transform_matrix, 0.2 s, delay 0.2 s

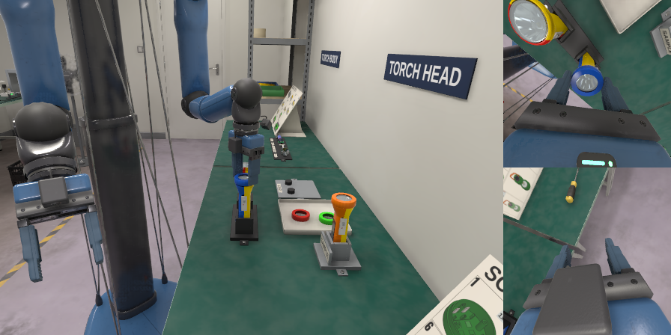R 529 -326 220, 65 -16 -74, -23 -97 0, 66. L 392 150 179, 0 0 -100, 100 -9 0, 57. Base. Camera 969 -407 511, -66 66 -36, 70 71 2
right matrix: 0.722 -0.233 0.651 0.529 -0.174 -0.972 -0.155 -0.326 0.669 -0.001 -0.743 0.220; gripper: 0.066
left matrix: 0.087 0.996 -0.002 0.392 0.996 -0.087 -0.003 0.150 -0.003 -0.002 -1.000 0.179; gripper: 0.057
base: 0.000 0.000 0.000

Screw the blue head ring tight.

right matrix: 0.723 -0.233 0.651 0.529 -0.174 -0.972 -0.155 -0.327 0.669 -0.001 -0.743 0.220
left matrix: 0.867 0.499 0.004 0.392 0.499 -0.867 0.002 0.150 0.004 0.000 -1.000 0.177; gripper: 0.052
